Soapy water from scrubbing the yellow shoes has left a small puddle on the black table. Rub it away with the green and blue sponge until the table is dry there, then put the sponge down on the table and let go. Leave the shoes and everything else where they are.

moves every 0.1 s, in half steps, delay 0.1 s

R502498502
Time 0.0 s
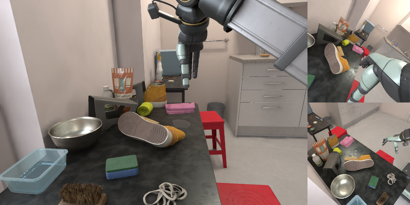C517 R523525378500600500513500599096t515488623i521606624m504606625r487607622e541488339

R484506502500498500500
R455520502500492500500
R423536500500488500500
R399550500500484500500
R385560500500482502500
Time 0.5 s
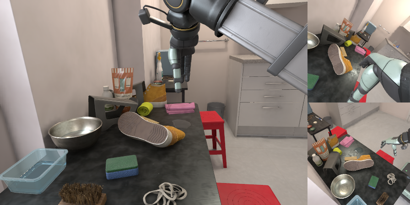C517 R517528378501600500510500600096t515488623i521606624m504606625r487607622e537490339

R379570500500480502500
R379578502500480502500
R383584500500480502500
R389592501500480502500
R397600500500480502500
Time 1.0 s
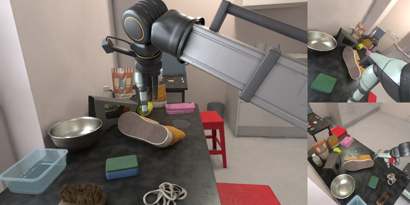C517 R494543378501600500497500600096t515488623i521606624m504606625r487607622e520500340

R409608500500480502500
R419614499500480502500
R436612499500482502500
R451606501500484502500
R466590501500488500500
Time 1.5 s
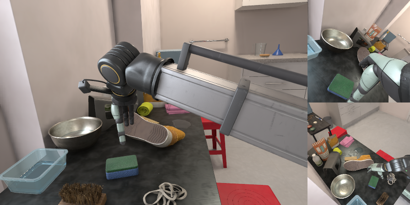C517 R477563378500600500484500599096t515488623i521606624m504606625r487607622e507517340

R478574501
R486550500
R494530501500498502500
hold
hold
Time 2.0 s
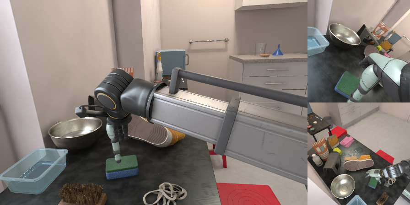C517 R473576378500600500480500598096t515488623i521606624m504606625r487607622e504529341

hold
hold
hold
hold
R504496503
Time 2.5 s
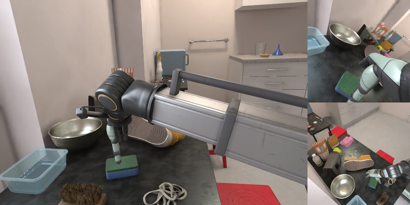C517 R473576378500600500480500598096t515488623i521606624m504606625r487607622e504530341

hold
hold
R504496501
hold
hold
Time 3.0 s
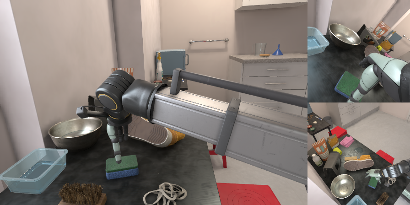C517 R473576378500600500480500598096t515488623i521606624m504606625r487607622e505529341

hold
R502502500
R502520498t500503501i500497501m500496500r500496500
R505542497t500507501i500493501m500493500r500493500
R505558497500502498500t500510501i500490501m500490500r500490500
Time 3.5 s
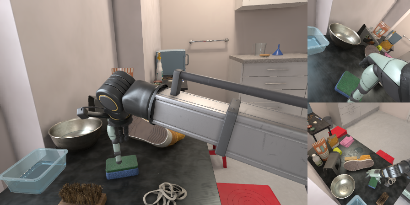C517 R473577378500600500480500598096t515490624i521604625m504604625r488604622e505530341

R505564497t500511500i500490500m500490500r500490500
R502556498t500510500i500491500m500489500r500490500
R502544500500500500500t500510500i500490500m500489500r500490500
R502526500t500510500i500490500m500489500r500490500
Rt500511500i500489500m500490500r500489500
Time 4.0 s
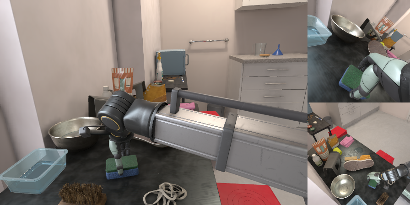C517 R474588377501600500481500598065t515506624i521586626m504587625r488587622e505539340

Rt500511500i500489500m500489500r500489500
Rt500511500i500488500m500488500r500489500
Rt500498500i500495500m500495500r500495500
R502500500i500494500m500494500r500494500
Rt500505499i500496499m500498499r500493500
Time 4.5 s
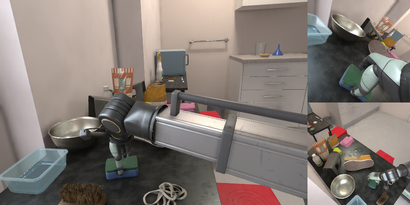C517 R474589377500600500480500598051t515510625i521576626m504575626r487575622e505540340

Rt500515499i500493499m500496499
Rt501522498i500490498m500496499
Rt501521498i500490498m500495499
Rt500519497i500490498m500494499r500495499
Rt500517497i500490498m500493499r500494499
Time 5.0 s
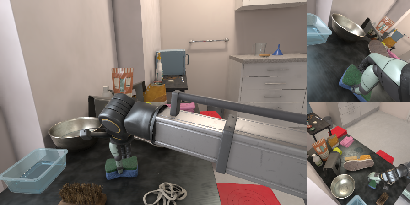C517 R474589377501600500480500598037t516519624i521570625m504571625r487571622e505540340

Rt500516497i500490498r500493499
Ri500490498m500494499
Rr500494500
R502494502t500509498i500494499
R503470505t500507499i500496500m500498500r501495499
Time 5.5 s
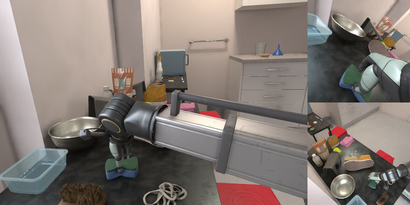C517 R474589377501600500480500598030t516522624i521566625m504567625r487566622e505540340

R507438509t499505500i500497500
R512402518500494500500t499505500i500497500
R519376525500488500500t499506499r500496499
R527366540500482500500t499507499
R539368556500478502500t499507499
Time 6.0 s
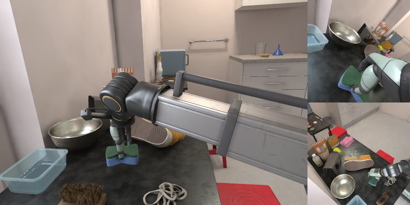C517 R475575380501600500477500597036t516516625i521568626m504567625r487564622e506531342

R552384578500474500500t499507499
R565406598500472500500i500497499r500496500
R575434613500472500500
R582460622500472500500t499507499
R585480629500472502500
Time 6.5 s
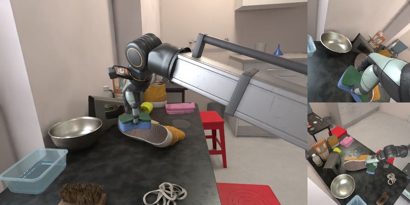C517 R485556395501600500461501592038t516515625i521568626m504567625r487563623e517513356

R585490631502472502500
R587496631502472500500
R587496631502472500500t500510499i500496499
R587498631502472500500t500511499
R587498633502472500500
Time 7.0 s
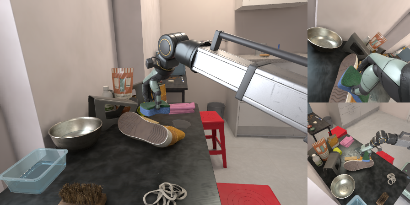C517 R501554420500600500444500583038t516514625i521568626m504567625r487563623e533511379

R587502631500472500500
R587508631500472500500
R587516631500474500500t499509499
R587526629502474500500
R586536627502472500500t499508499
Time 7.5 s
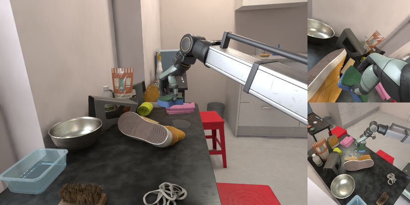C517 R517556445500600500430500571037t516515625i521568626m504567625r487563623e549511404

R582548622500472500500
R577556616500472500500i500497500
R572564607500476500500
R562562593500480502500
R552556576500486502500
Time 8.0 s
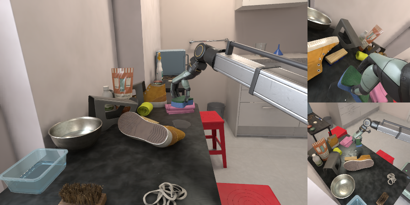C517 R531566467500600500418500558038t516514625i521568626m504567625r487563623e563519429

R535538551
hold
hold
Rt499508500
Rm500499500
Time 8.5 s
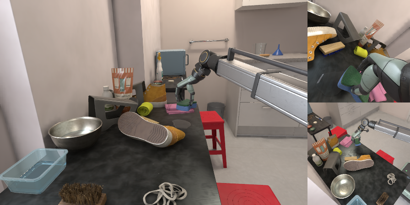C517 R536572475499600500416500554038t516514625i521568626m504567625r487563623e570525440

hold
hold
hold
hold
hold
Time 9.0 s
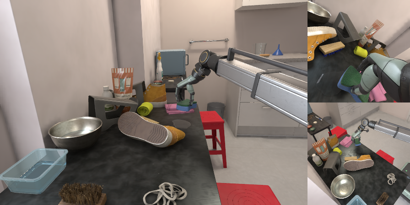C517 R537572475499600500416500554039t516514625i521568626m504567625r487563623e570525440

R500498498
hold
hold
R495526489
R493554481
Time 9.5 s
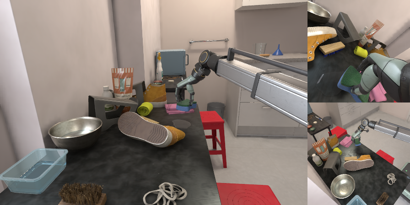C517 R536572475499600500416500554039t516514625i521568626m504567626r487563623e570525440

R488580470500500498500
R486588468
R483578475
R476566487
R463542503
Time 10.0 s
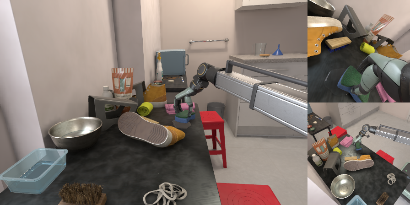C517 R534586470500600500416500554039t516514625i521568626m504567626r487563623e567536435

R448522513
R432512513t500509499
R419508505
R422506483t501513499i500498499
R435504459t501517499i500496499m501497500
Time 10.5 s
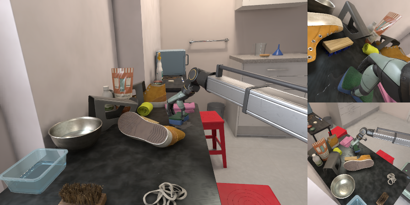C517 R523590471501600500416501554041t514510625i521566626m504566625r487562623e559540437

R467504435t502521498i499494498m501496499
R497502421t503522498r501497499
R529502421t503516498i500495499
R552502428t503511498i500497499m500498499
R571502441t502508499i500497500
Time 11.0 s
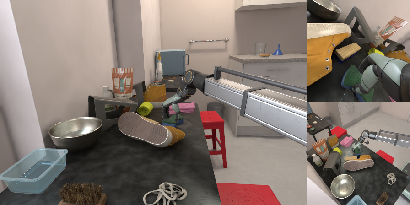C517 R519590460501600500416500554032t514519625i521566625m504565625r487563623e554541427

R585502457t500506499
R591502482m500498500
R588502508t499505500i500495499r500497499
R570502538i500496499m500498500
R546502563
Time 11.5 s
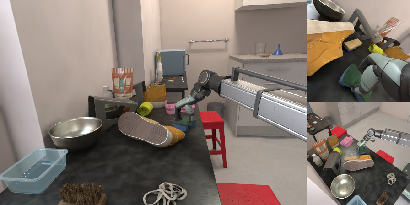C517 R534590455500600500416500554036t517517625i521568626m504567626r487563623e567541419

R512504576t498507499
R481504580
R450504568
R432502553t497509499
R420502525
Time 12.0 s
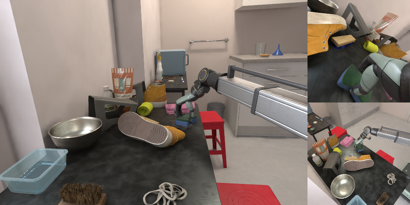C517 R533590467501600500416501554039t518512625i521567626m504566626r487562622e568541431

R422502497t498511499
R444502464t499513499i500497499
R476502442t500514499i500496499
R516502442t501514499m500498499
R544502456
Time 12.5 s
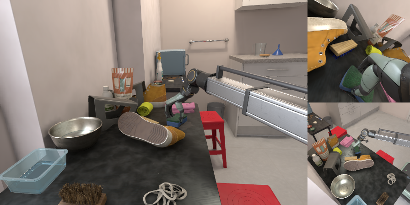C517 R523590464501600500416501554038t514513625i521566625m504566626r487563622e557541431

R557502496t501511499i500497499m500498499
R556498532t501509499
R547476553t500507500i500496500
R538448560m500498500
R533426565
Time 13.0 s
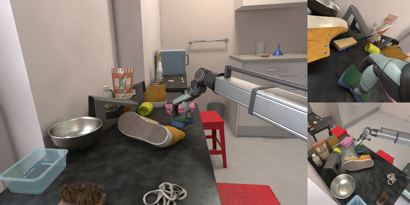C517 R531589465500600500416500554038t517515625i521568626m504566625r487563623e564540429

R531416569i500496499
R530422573t498509499
R527436566
R521458549
hold
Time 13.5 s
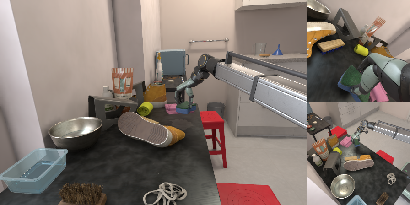C517 R537575478500600500416500554038t516514625i521568626m504566626r487563622e569529442

R507490511t499508499m500499499
hold
hold
hold
R502522500
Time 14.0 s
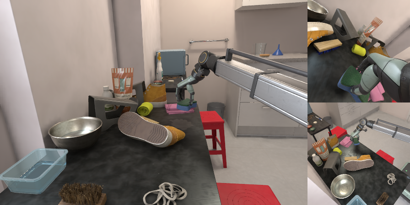C517 R537573480500600500416500554039t516514625i521568626m504567626r487563622e570526445

R502548500
R502568500
R502572500
R502564500
R502554500
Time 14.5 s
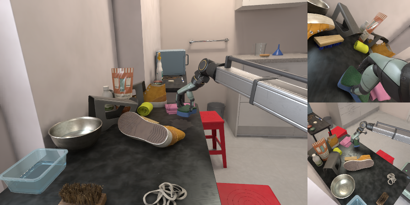C517 R538583481500600500416500554039t516514625i521568626m504567626r487563622e570533445

R502536500
hold
hold
hold
hold
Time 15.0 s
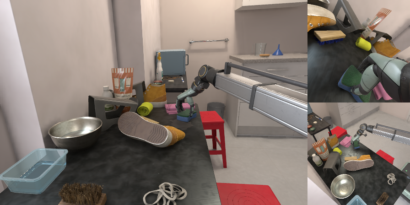C517 R538588481500600500416500554039t516514625i521568626m504567626r487563622e570539445

hold
Rt499507500i500499500m500501500r500501500
Rt499497500i501511501m500512501r500513501
Rt499488500i500523500m500523501r500523501
Rt499486499i500524499r501525499
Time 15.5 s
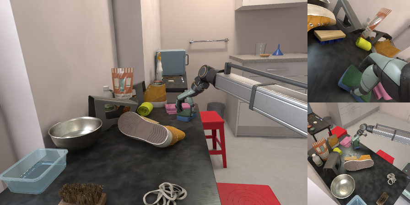C517 R538589481500600500416500554051t516509625i521576627m504575626r487572623e570540445

Rt499488499i500517498m500517498r501518498
Rr500512498
Rt500498500i500502500m500505499
Rt500501500
R502482500i500499500
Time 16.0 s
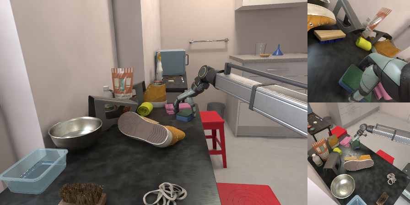C517 R538589481500600500416500554086t515496624i521597626m504596625r487597622e570540445

R502456500
R506424503
R510398503
R517386506
R525380511
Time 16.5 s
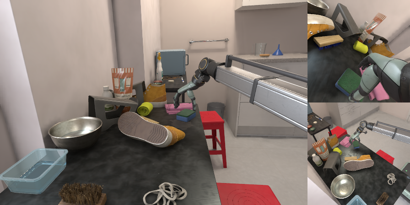C517 R538578481500600500416500554084t515497624i521596625m504597625r487597622e570532445

R532388515
R536400517
R530424514
R519452509
hold
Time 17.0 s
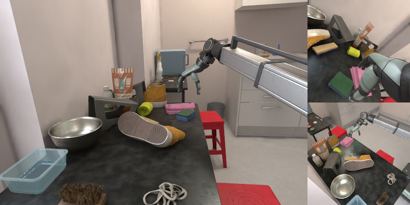C517 R544559484500600500416500554084t515497624i521596625m504597625r487597622e575515448

hold
hold
hold
hold
hold
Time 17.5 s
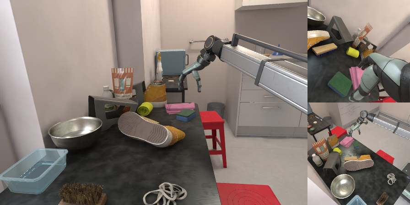C517 R544558484500600500416500554084t515497624i521596625m504597625r487597622e576512449

R502498500
hold
hold
hold
hold
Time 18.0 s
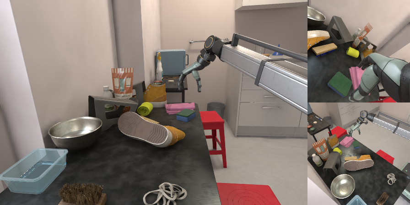C517 R544558484500600500416500554084t515497624i521596625m504597625r487597622e576512449

hold
hold
hold
hold
hold
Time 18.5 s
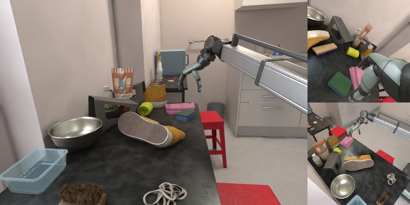C517 R544558484500600500416500554084t515497624i521596625m504597625r487597622e576512449

done
